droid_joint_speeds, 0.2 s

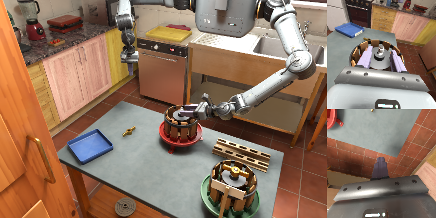R joints 78 81 -92 121 -79 -9 -80, 342 -413 1092, -1 0 -100, 48 -88 0, 0. L joints 62 34 -118 88 12 26 -125, 419 -28 1006, 2 -95 -30, -100 -2 0, 51. Torso joints 775. Base. Camera 1364 364 1731, -72 -39 -58, -48 88 0

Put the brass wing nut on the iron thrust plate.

[-0.29, -0.59, -0.10, -0.61, 0.33, -0.18, 0.46, 1.00, 0.62, 0.59, -0.31, 0.77, -0.58, -0.39, -0.10, 0.46, 0.000, 0.000, 0.000, 0.00]
